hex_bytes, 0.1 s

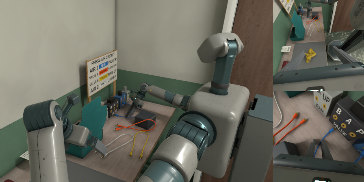R -25 831 1463, -47 87 -18, -35 0 94, 24. L -150 463 605, 20 77 61, 95 0 -31, 128. Base. Camera 1649, 2 39 92, 100 -5 0

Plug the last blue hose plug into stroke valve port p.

82880D8217988028BBD0B800800800800800800000800800800
